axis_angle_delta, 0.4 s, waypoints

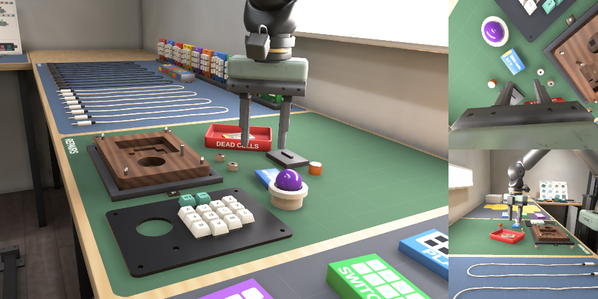R 170 -553 52, 0 -1 -100, 59 80 0, 45. Base. Camera -315 -247 235, 84 -42 -34, -43 -90 3

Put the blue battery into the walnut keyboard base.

position: -4.5 0.9 0.4; rotation: 0.01 0.01 1.00 27.9
base: 0.0 0.0 0.0
